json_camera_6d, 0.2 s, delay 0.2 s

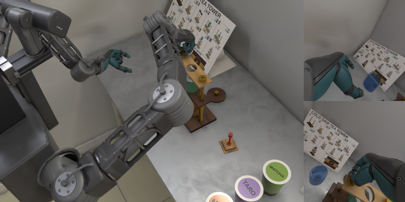R 118 -189 1322, 9 61 79, 88 -42 23, 0, tips 29 53 116, 23 59 125, 4 57 123, -10 42 59. L -100 -159 1435, 85 23 47, 13 77 -63, 47, tips 15 -4 124, 16 -89 126, 6 -44 74, -10 -40 66. Base. Camera 2010, -8 -62 -78
{"right": {"position": [0.118, -0.189, 1.322], "rotation": [-0.474, -0.671, 0.571, 0.877, -0.422, 0.232], "gripper": 0.000, "thumb": [0.029, 0.053, 0.116], "index": [0.023, 0.059, 0.125], "middle": [0.004, 0.057, 0.123], "ring": [-0.010, 0.042, 0.059]}, "left": {"position": [-0.100, -0.159, 1.435], "rotation": [0.504, -0.595, -0.626, 0.132, 0.769, -0.625], "gripper": 0.047, "thumb": [0.015, -0.004, 0.124], "index": [0.016, -0.089, 0.126], "middle": [0.006, -0.044, 0.074], "ring": [-0.010, -0.040, 0.066]}, "base": [0.000, 0.000, 0.000]}

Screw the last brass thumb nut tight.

{"right": {"position": [0.113, -0.186, 1.322], "rotation": [-0.479, -0.666, 0.571, 0.874, -0.421, 0.242], "gripper": 0.056, "thumb": [0.008, 0.002, 0.123], "index": [0.023, 0.075, 0.126], "middle": [0.007, 0.074, 0.125], "ring": [-0.010, 0.040, 0.066]}, "left": {"position": [-0.101, -0.158, 1.434], "rotation": [0.505, -0.595, -0.625, 0.131, 0.769, -0.626], "gripper": 0.047, "thumb": [0.015, -0.004, 0.124], "index": [0.015, -0.089, 0.126], "middle": [0.006, -0.044, 0.074], "ring": [-0.010, -0.041, 0.065]}, "base": [0.000, 0.000, -0.001]}
